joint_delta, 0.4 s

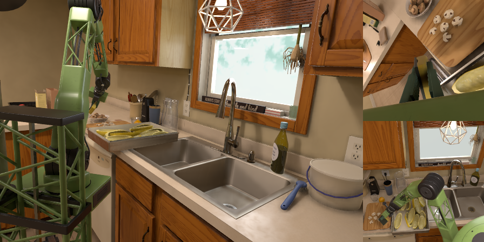R joints -14 18 126 80 22 -74, 700 249 1100, 39 47 -79, 33 -87 -36, 17. Torso joints 613. Base. Camera -762 -590 1374, 97 16 -21, 18 -98 6

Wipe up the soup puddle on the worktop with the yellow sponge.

R507506490477504543497 B500500500
